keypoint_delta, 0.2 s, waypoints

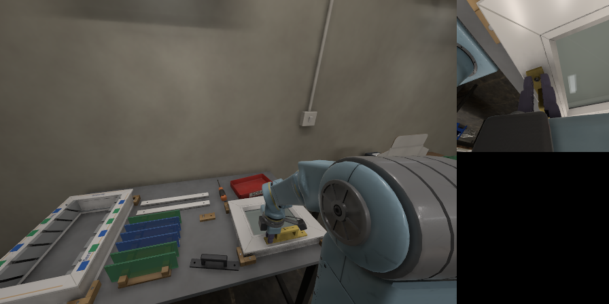R 147 494 372, 0 100 1, -6 -1 100, 12. Camera 557, 0 40 92, 100 0 0

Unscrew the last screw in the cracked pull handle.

R496500500489500502515500498
